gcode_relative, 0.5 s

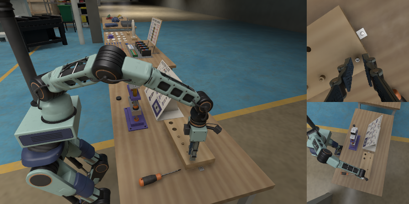R 595 -262 78, 0 0 -100, -27 -96 0, 23. Base. Camera 278 -740 699, 22 82 -53, 96 -26 0

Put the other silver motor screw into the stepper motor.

G91 G1 X-0.2 Y-0.3 Z-8.9 A0.0 B0.0 C0.3 S23.3
